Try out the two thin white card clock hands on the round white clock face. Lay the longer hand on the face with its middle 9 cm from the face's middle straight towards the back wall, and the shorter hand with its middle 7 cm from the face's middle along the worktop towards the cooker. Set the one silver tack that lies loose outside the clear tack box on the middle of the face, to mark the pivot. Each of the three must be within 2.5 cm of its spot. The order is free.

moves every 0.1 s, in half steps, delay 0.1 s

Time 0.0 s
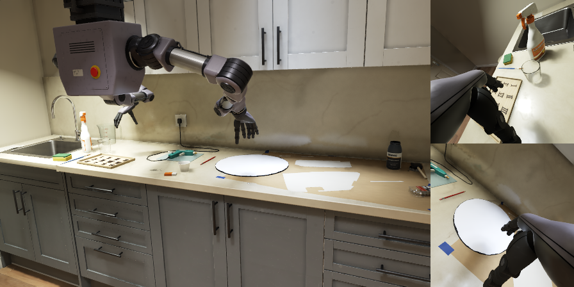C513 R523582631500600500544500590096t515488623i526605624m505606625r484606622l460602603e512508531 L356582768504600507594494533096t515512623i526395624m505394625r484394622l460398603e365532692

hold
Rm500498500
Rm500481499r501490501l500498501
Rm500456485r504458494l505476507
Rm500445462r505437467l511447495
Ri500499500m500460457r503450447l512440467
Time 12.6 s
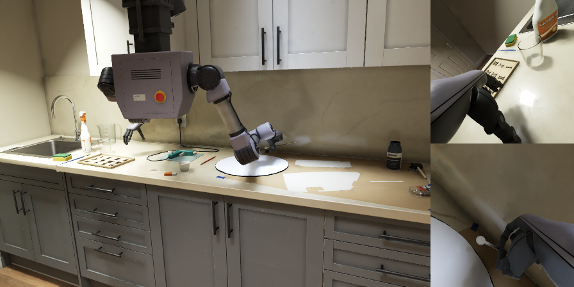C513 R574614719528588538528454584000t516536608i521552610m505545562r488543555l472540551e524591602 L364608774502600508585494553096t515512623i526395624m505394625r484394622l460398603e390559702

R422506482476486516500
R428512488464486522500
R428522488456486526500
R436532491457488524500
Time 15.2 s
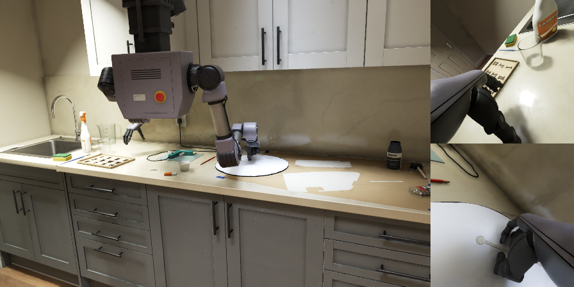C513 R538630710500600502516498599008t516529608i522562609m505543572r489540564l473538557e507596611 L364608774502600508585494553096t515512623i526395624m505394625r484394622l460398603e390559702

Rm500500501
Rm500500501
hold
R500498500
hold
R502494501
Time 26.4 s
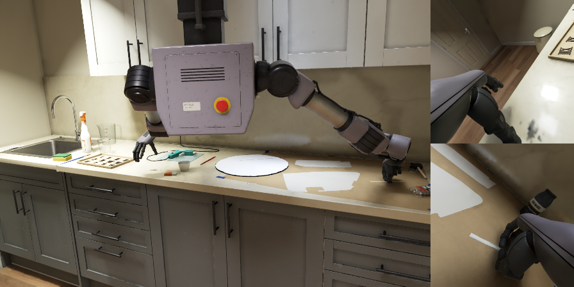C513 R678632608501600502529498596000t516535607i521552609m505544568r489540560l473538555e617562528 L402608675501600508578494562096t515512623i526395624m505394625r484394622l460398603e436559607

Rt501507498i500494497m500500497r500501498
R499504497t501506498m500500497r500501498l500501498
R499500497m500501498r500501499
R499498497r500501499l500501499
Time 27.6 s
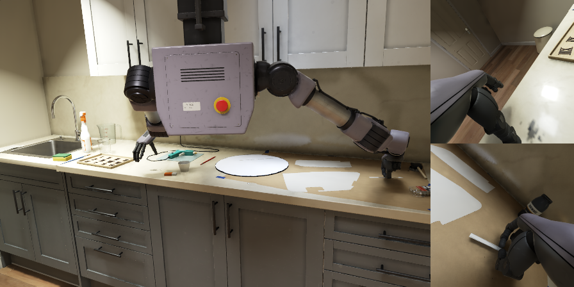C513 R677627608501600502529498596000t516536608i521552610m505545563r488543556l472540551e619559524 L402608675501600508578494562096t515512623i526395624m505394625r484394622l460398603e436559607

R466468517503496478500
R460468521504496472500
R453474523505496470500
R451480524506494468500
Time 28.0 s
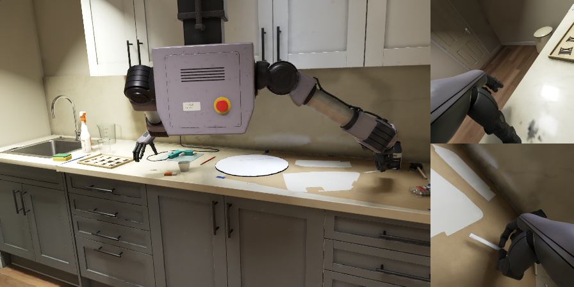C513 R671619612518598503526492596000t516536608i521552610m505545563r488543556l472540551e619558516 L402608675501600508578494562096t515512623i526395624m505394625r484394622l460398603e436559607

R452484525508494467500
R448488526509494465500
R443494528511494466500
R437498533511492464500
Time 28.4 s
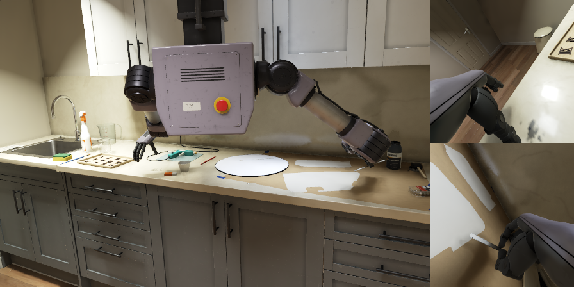C513 R662615616538592508520483597000t516536608i521552610m505545563r488543556l472540551e613566512 L402608675501600508578494562096t515512623i526395624m505394625r484394622l460398603e436559607

R432502538512490468500
R421504545513490473500
R408504553509488484500
R398502560508484496500
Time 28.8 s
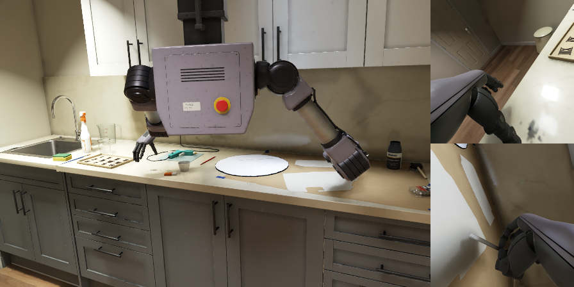C513 R647614626560578519507471595000t516536608i521552610m505545563r488543556l472540551e598581515 L402608675501600508578494562096t515512623i526395624m505394625r484394622l460398603e436559607

R395500562506482502500
R393500561505482504500
R393500561505482504500
R393500561505480504500
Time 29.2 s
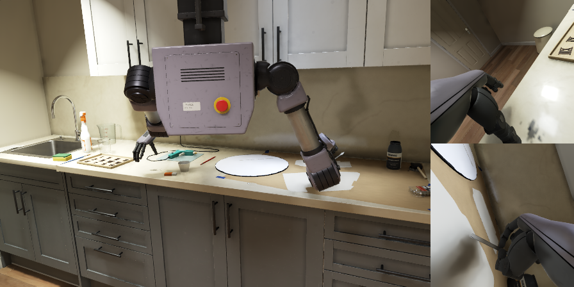C513 R624614639558576530496466594000t516536608i521552610m505545563r488543556l472540551e579591524 L402608675501600508578494562096t515512623i526395624m505394625r484394622l460398603e436559607

R390502564505480504500
R393502563506482506500
R395500562505482506500
R395500562504482508500
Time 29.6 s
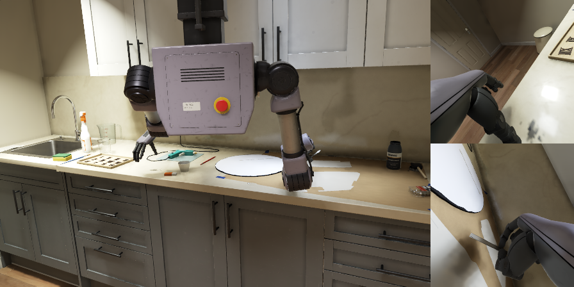C513 R604614651552576539485463592000t516536608i521552610m505545563r488543556l472540551e560595535 L402608675501600508578494562096t515512623i526395624m505394625r484394622l460398603e436559607

R397500562496484513500
R401500562487484521500
R415500557477486528500
R428506551467490534500
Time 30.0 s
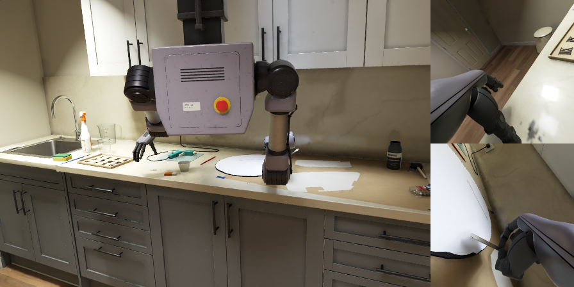C513 R581614665541580544477462590000t516536608i521552610m505545563r488543556l472540551e546594548 L402608675501600508578494562096t515512623i526395624m505394625r484394622l460398603e436559607

R435514549462492536500
R440522544460492534500
R446534538461494530500
R454540534465494525500
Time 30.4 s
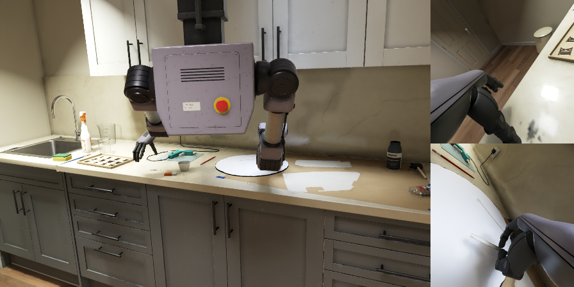C513 R565617675517595525477479595000t516536608i521552610m505545563r488543556l472540551e544585566 L402608675501600508578494562096t515512623i526395624m505394625r484394622l460398603e436559607

R465540525476496518500
R476534518484498512500
R482530509
R489520507
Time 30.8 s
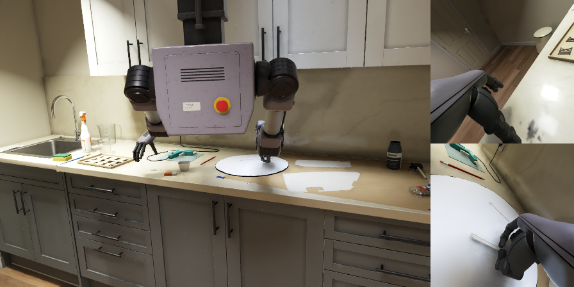C513 R556626681501600503476497597000t516536608i521552610m505545563r488543556l472540551e545576579 L402608675501600508578494562096t515512623i526395624m505394625r484394622l460398603e436559607

R496510501500500500500
R500502500
hold
hold
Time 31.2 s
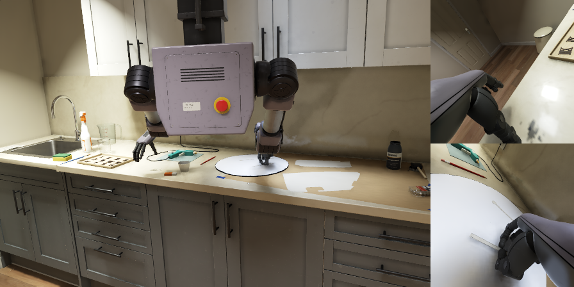C513 R553629682499600501476499597000t516536608i521552610m505545563r488543556l472540551e545574580 L402608675501600508578494562096t515512623i526395624m505394625r484394622l460398603e436559607

R503504503
R504506508503500499500t501504498i500496497
R503504505t500501499i500499499
Rt500499500i500501500
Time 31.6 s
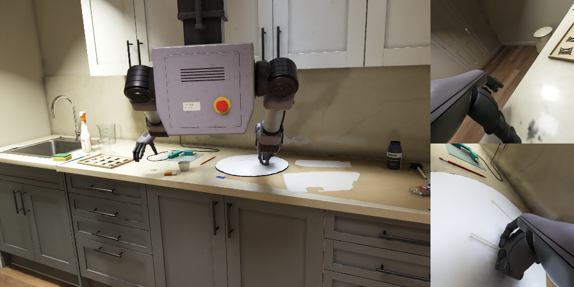C513 R554630683499600502476498597000t516536608i521552610m505545563r488543556l472540551e545574581 L402608675501600508578494562096t515512623i526395624m505394625r484394622l460398603e436559607

R500502500
Rt500499500i500502500
Rt500496500i501507500m500499505r500498504l500499503
Rt500493500i501509500m500499506r500497506l500499504
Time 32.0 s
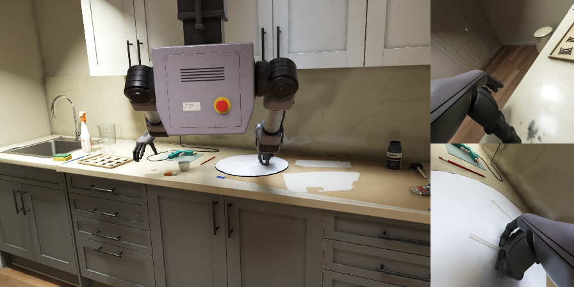C513 R554630683500600502476498597000t516535608i521554609m505545563r488543556l472540551e545574581 L402608675501600508578494562096t515512623i526395624m505394625r484394622l460398603e436559607

Ri501508500m500500506r500498508l500499505
Rt500497500m500500506l500499505
Rt500501500m500499505r500500504l500499504
Rm500499504l500499503
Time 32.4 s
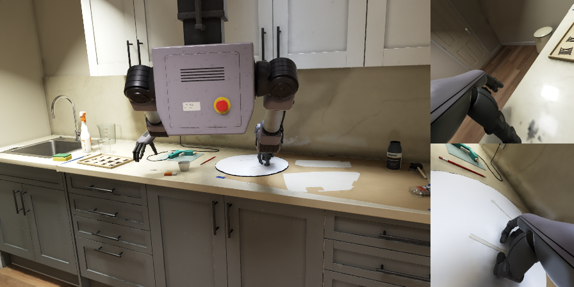C513 R554630683500600502476498597010t516528608i522563609m505544571r489540564l473538557e545574581 L402608675501600508578494562096t515512623i526395624m505394625r484394622l460398603e436559607

hold
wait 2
R500498500
R500494500
R501490498
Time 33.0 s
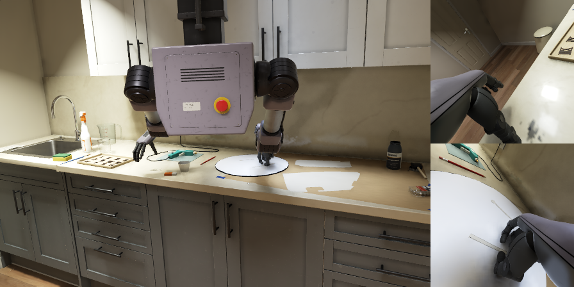C513 R554630683500600502476498597008t516530608i522563609m505543574r489540566l473537559e545574581 L402608675501600508578494562096t515512623i526395624m505394625r484394622l460398603e436559607

R502484494
R504478489
R507466479503500499500
R511456470507498498500
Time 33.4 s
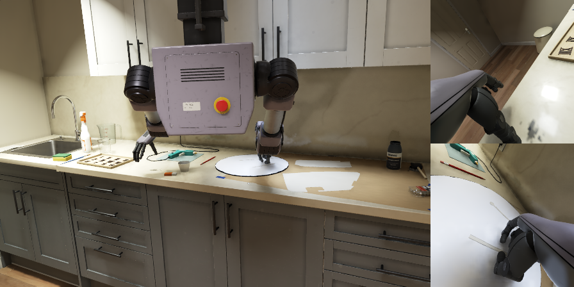C513 R555626681500600502476498597008t516530608i522563609m505543574r489540566l473537559e545575579 L402608675501600508578494562096t515512623i526395624m505394625r484394622l460398603e436559607

R517450453510496495500
R523446434514494494500
R528452417519494493500
R534462404522492490500
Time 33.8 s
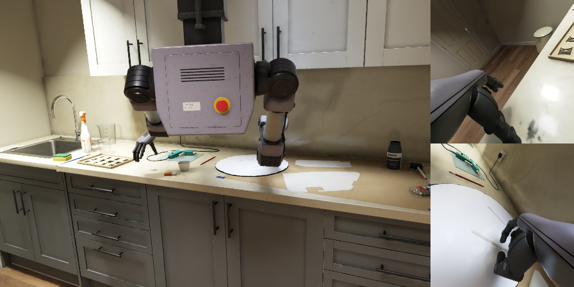C513 R559615670504599512473489596008t516530608i522563609m505543574r489540566l473537559e545584568 L402608675501600508578494562096t515512623i526395624m505394625r484394622l460398603e436559607

R540472391524492489500
R541480381527490487500
R544488380529490488500
R543490381529490488500
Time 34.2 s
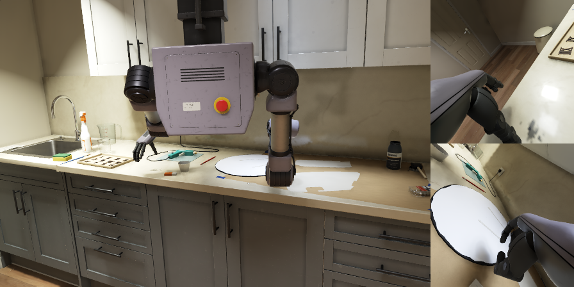C513 R567609647511594532465474590008t516530608i522563609m505543574r489540566l473537559e549595543 L402608675501600508578494562096t515512623i526395624m505394625r484394622l460398603e436559607

R541490387524492489500
R539488393522494490500
R533490408517494493500
R525492426512494495500
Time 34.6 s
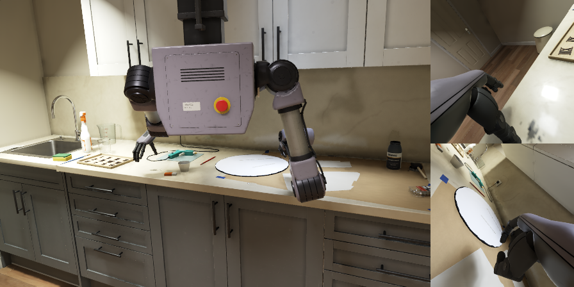C513 R575606625517586548458462583008t516530608i522563609m505543574r489540566l473537559e566594509 L402608675501600508578494562096t515512623i526395624m505394625r484394622l460398603e436559607

R517494451507496498500
R513498466504498499500
R507500483
hold
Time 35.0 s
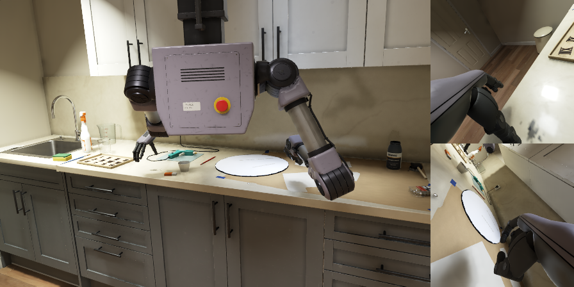C513 R579605615517583552456459580008t516530608i522563609m505543574r489540566l473537559e580585491 L402608675501600508578494562096t515512623i526395624m505394625r484394622l460398603e436559607

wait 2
Rt500500501
Rt500497505i500505506m500500505
Rt499486513i501518515m500502521
Rt499473515i503532515m500523542
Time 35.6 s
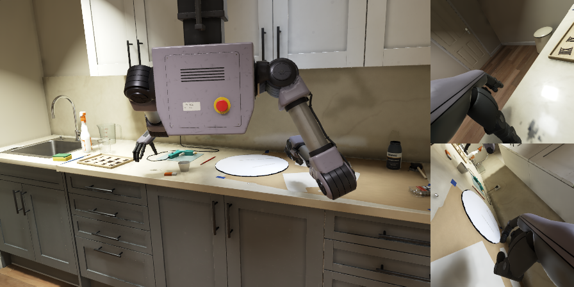C513 R579605615517583553456459580009t516529610i522564611m505543575r489540566l473537559e581584490 L402608675501600508578494562096t515512623i526395624m505394625r484394622l460398603e436559607

Rt500464509i503532507m500555543
Ri502523499m500553527
Rt501486499i501511498m500537508
Rt500494499m500517500
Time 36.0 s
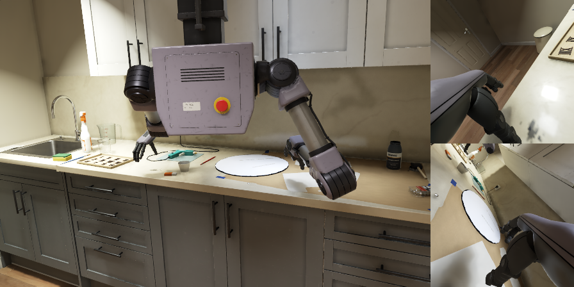C513 R579605615517583553456459580087t515494624i526602625m505589625r489540566l473537559e581584491 L402608675501600508578494562096t515512623i526395624m505394625r484394622l460398603e436559607

hold
hold
hold
B502505503
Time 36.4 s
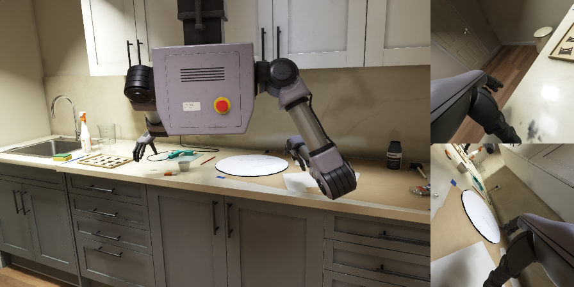C513 R579605615517583553456459580096t515488623i526606624m505606625r489540566l473537559e581584491 L402608675501600508578494562096t515512623i526395624m505394625r484394622l460398603e436559607

B507517510
B512532518
B516544525
B518550529
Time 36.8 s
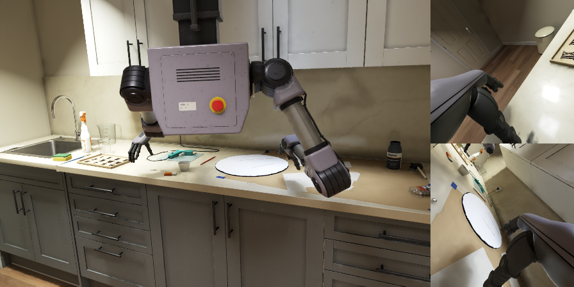C513 R571605620516583553453459578096t515488623i526606624m505606625r489540566l473537559e576584496 L393609676501600508577494564096t515512623i526395624m505394625r484394622l460398603e428559608

B517546527
B514538522
B509523513
hold
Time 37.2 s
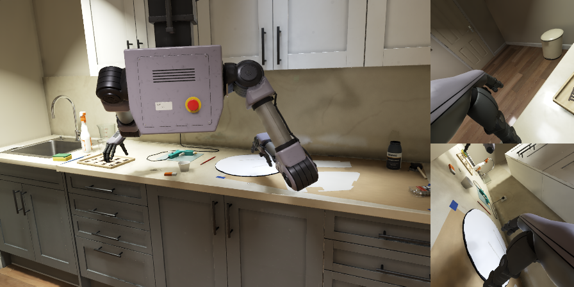C513 R543605635511583554448459575096t515488623i526606624m505606625r489540566l473537559e559584512 L361608677500600508571494570096t515512623i526395624m505394625r484394622l460398603e402559612

hold
hold
hold
hold
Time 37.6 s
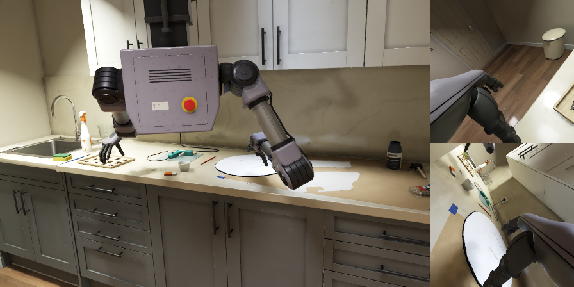C513 R541605636511583554447459574096t515488623i526606624m505606625r489540566l473537559e557584513 L359608677500600508571494570096t515512623i526395624m505394625r484394622l460398603e399559613

hold
hold
hold
R495504490496500501500t500503501i499493501m500497500
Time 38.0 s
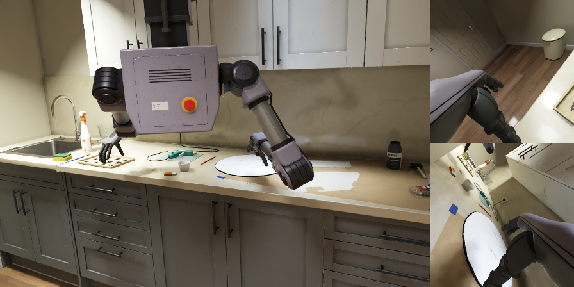C513 R541605636511583554447459574096t515488623i526606624m505606625r489540566l473537559e557584513 L358608677500600508571494570096t515512623i526395624m505394625r484394622l460398603e399559613

R488510477491502503500t500506501i499490501m500493500
R481514467482504505500t500509501i499488501m500491500
R476518461475506507500t500510500i499490500m500490500
R473520458468506509500t500510500i499490500m500490500
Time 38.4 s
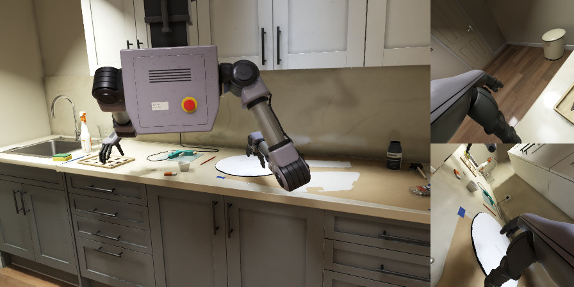C513 R538607632510587548449463578089t515494624i525596625m505600625r489540566l473537559e554585511 L358608677500600508571494570096t515512623i526395624m505394625r484394622l460398603e399559613

R472526456461506511500t500510500i499490500m500489500
R473528458459506510500t500511500i499489500m500489500
R474530461462508509500t500511500i499489500m500489500
R478530464466506508500t500511500i499489500m500489500
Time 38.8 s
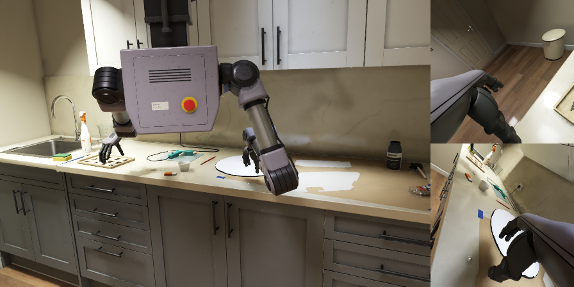C513 R532613621505598520455484588059t515509624i524580625m505584625r489540566l473537559e545589512 L358608677500600508571494570096t515512623i526395624m505394625r484394622l460398603e399559613

R481532467470504508500t500511500i499489500m500489500
R488528477480504504500t500510500i499489500m500489500
R491524487487502502500t500510500i500495500m500489500
R495514494493500502500t500509500i500496500m500495500
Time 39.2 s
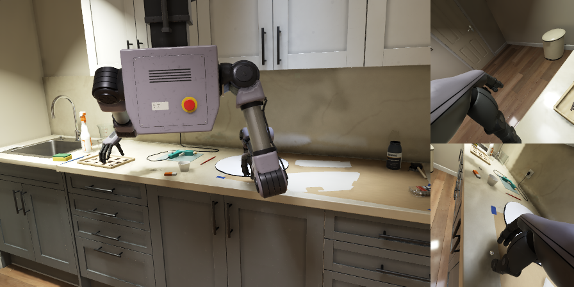C513 R528620614500600502459498591032t515522624i522566625m505570625r489540566l473537559e537591514 L358608677500600508571494570096t515512623i526395624m505394625r484394622l460398603e399559613

Rt500503500m500495500
R501500498t500503500
Rt500502499i500498499
R500502500t500501500i500499500
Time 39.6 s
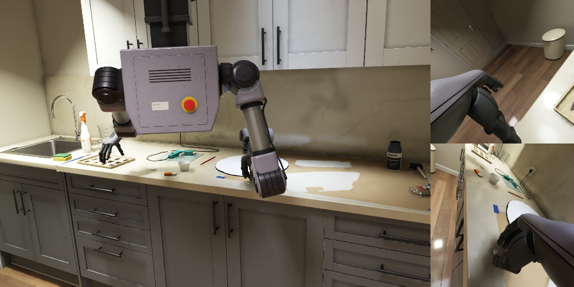C513 R528621614500600500459500591022t515527624i522564625m505564625r489540566l473537559e536592514 L358608677500600508571494570096t515512623i526395624m505394625r484394622l460398603e399559613

R499506504t500501500
R496512505500502500500t500505499i500498500m500497499r500500499l500500499
R496518505t499500500i500501500m500501500r500500501l500500501
R497520503t500500501i500501500m500501500r500500501l500500501
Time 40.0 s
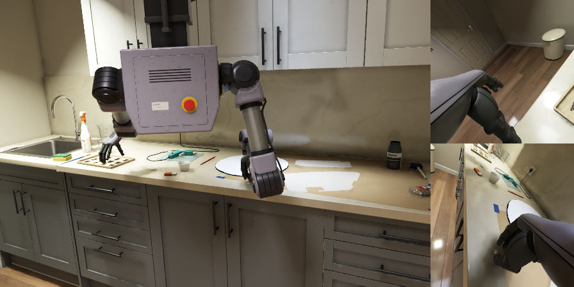C513 R527622614500600500459500591018t515530624i522563625m505563625r489540565l473537559e535592515 L358608677500600508571494570096t515512623i526395624m505394625r484394622l460398603e399559613

R499518502
R499516502
R500514500
R500508500
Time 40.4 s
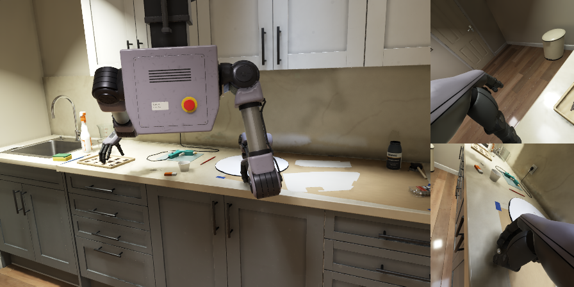C513 R527626615500600500460500592019t515530625i522564625m505564625r489540566l473537560e533593515 L358608677500600508571494570096t515512623i526395624m505394625r484394622l460398603e399559613

R500504500
hold
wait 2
Rt500505499i500497500m500497500
Rt500507499i500495500m500495500
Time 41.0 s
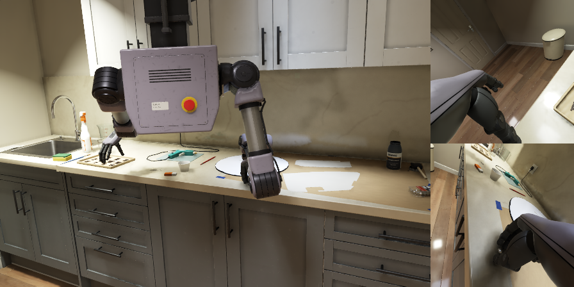C513 R527627615500600500460500592019t515530625i522564625m505564625r489540566l473537560e532593514 L358608677500600508571494570096t515512623i526395624m505394625r484394622l460398603e399559613

Ri500495500
Rt500504500i500495500m500495500
Rt500503500i500495500m500495500
Rt500503500i499495500m500495500
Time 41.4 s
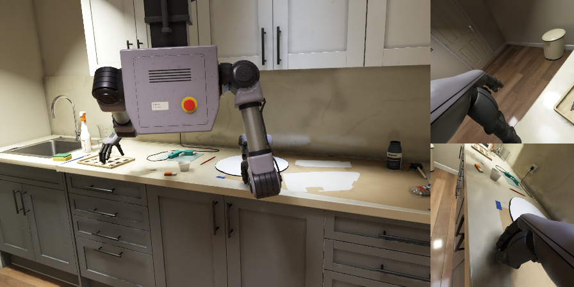C513 R527627615500600500460500592006t515537624i521558626m505558625r489540566l473537560e532593514 L358608677500600508571494570096t515512623i526395624m505394625r484394622l460398603e399559613

Rt500504500i499494500m500495500
Rt500501499i500499499m500499499
Rt500504499i500499499m500499499r500500498l500500498
Rt500504498r500500497
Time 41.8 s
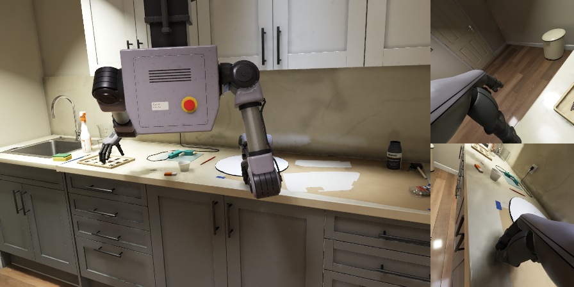C513 R527627615500600500460500592001t515538625i521553626m505554626r489540566l473537560e532593514 L358608677500600508571494570096t515512623i526395624m505394625r484394622l460398603e399559613

Rt500505499i500497499m500497499r500500497l500500497
Rr500500497
Rl500500498
Rr500501498l500501498
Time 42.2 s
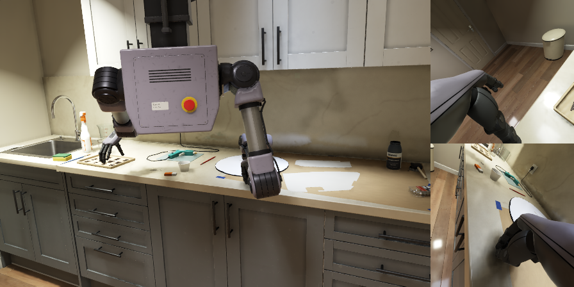C513 R527627615500600500460500592000t515541624i521552625m505553625r489540562l473537557e532593514 L358608677500600508571494570096t515512623i526395624m505394625r484394622l460398603e399559613

hold
R500500500r500501499
R500496500
R500490500
R500484500i500499500
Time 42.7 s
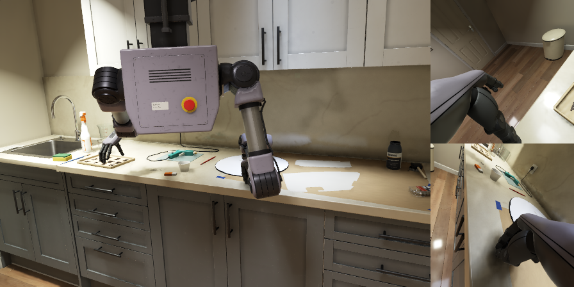C513 R527627615500600500460500592000t515541624i521552625m505553625r488541561l473538555e532593514 L358608677500600508571494570096t515512623i526395624m505394625r484394622l460398603e399559613

R500478500
R500472500
R500476500
hold
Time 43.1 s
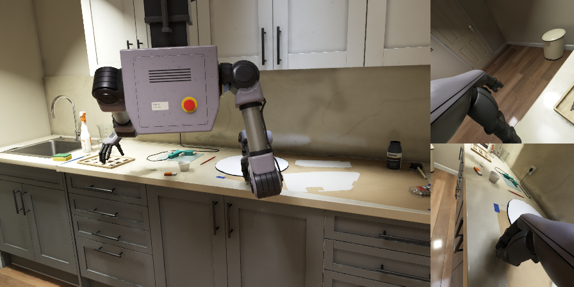C513 R527622615500600500460500592000t515542624i521553625m505552624r488541561l473538555e534593515 L358608677500600508571494570096t515512623i526395624m505394625r484394622l460398603e399559613

hold
hold
hold
hold
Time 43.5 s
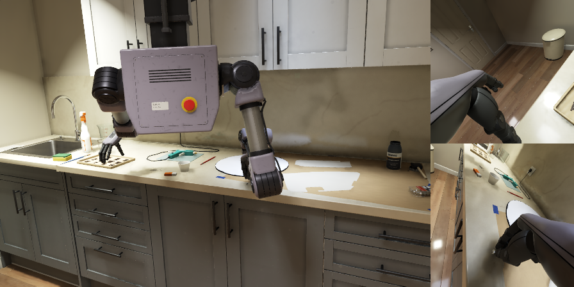C513 R527621615500600500460500592000t515542624i521553625m505552624r488541561l473538555e534593516 L358608677500600508571494570096t515512623i526395624m505394625r484394622l460398603e399559613

R500500500500486500500t500501499m500501500
R500500500500470500500t500497500i500503500m500504501r500499502l500500501
R501498503500454500500t500491501i501509501m500509501r500499504l500499504
R501498503500444500500t500489501i501512501m500511501r500499505l500499504
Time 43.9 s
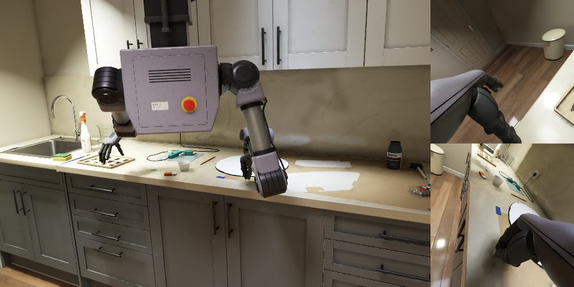C513 R527621615500600500453500589000t515541623i521552625m505552624r488541561l473538555e539592517 L358608677500600508571494570096t515512623i526395624m505394625r484394622l460398603e399559613

R501500503500436500500i501508500
R499500502499432502500
R499500502499432502500l500500501
R499500502499430502500
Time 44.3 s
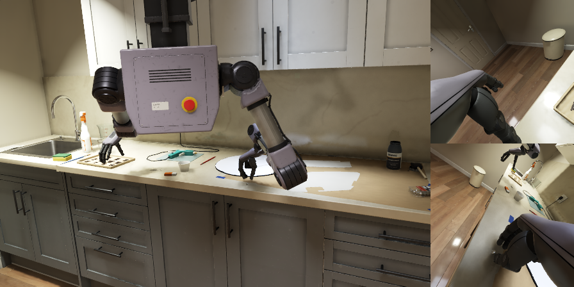C513 R527621615501600500417500557018t515530624i522563625m505564625r489540566l473537559e556588525 L358608677500600508571494570096t515512623i526395624m505394625r484394622l460398603e399559613

R499500502499430502500
R499500504499430502500
R499500504500438500500
R499498502498448499500
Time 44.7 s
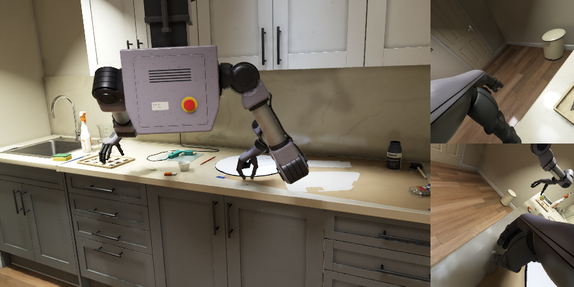C513 R527621615500600501400500509019t515530624i522564625m505564625r489540566l473537560e558588538 L358608677500600508571494570096t515512623i526395624m505394625r484394622l460398603e399559613

R500500500498462499500
R499500502498476499500
R500500500500488500500
hold
